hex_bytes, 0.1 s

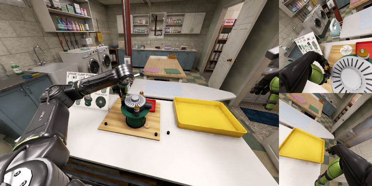R 470 214 290, 0 100 -1, 50 1 87, 96, tips 15 -12 123, 21 106 124, 4 106 125, -13 107 122, -28 104 102. L -106 344 482, -1 100 0, 52 1 -85, 16, tips 14 -31 124, 24 -62 125, 7 -62 125, -10 -42 56, -22 -42 51. Base. Camera 1422, 0 55 84, 100 0 0

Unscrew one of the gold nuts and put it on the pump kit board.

7FA8018018008008000008008008008008008008008008008008008008008008007FC8027FE7FF7FD6BFFAC800800800800800800800800800800800800800800800800800800
